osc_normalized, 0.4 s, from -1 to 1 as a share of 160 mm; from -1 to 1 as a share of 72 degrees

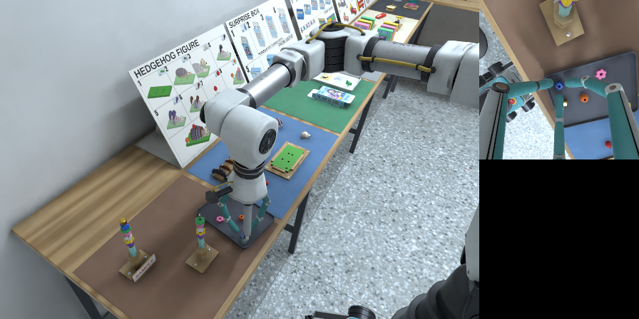R 464 17 30, 0 0 -100, 47 -88 0, 23, tips 0 -18 199, 16 9 200, -15 9 199. Camera 301 448 671, 29 -68 -67, -91 -42 4

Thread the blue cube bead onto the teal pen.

[0.003, -0.002, -0.063, 0.000, 0.000, 0.000, 0.74, 0.000, 0.000, 0.000, 0.000, 0.000, 0.000, 0.000, 0.000, 0.000]
